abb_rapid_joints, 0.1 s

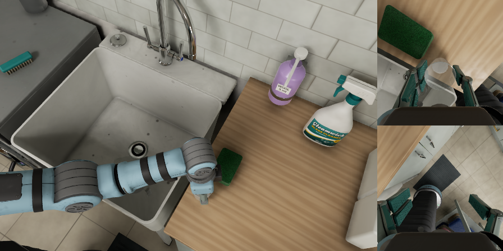R joints 69 1 46 1 -115 -1, 551 -211 1055, 0 0 -100, 0 -100 0, 120. L joints 62 -2 37 -1 -94 -11, 571 197 947, 8 -2 -100, -22 -97 0, 57. Torso joints 415. Camera 470 -1 1709, 13 46 -88, 96 -28 0
T_ROB_R: MoveAbsJ [69.2,1.2,46.3,0.9,-115.5,-0.7], vmax, fine, tool0;
T_ROB_R: g_MoveTo 120.0;
T_ROB_L: MoveAbsJ [61.8,-2.4,36.8,-0.7,-93.7,-10.9], vmax, fine, tool0;
T_ROB_L: g_MoveTo 56.9;
Set_torso [414.6];

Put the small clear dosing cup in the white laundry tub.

T_ROB_R: MoveAbsJ [69.1,1.1,46.5,0.9,-115.6,-0.7], vmax, fine, tool0;
T_ROB_L: MoveAbsJ [63.7,-0.6,40.5,0.2,-100.6,-12.3], vmax, fine, tool0;
T_ROB_L: g_MoveTo 53.4;
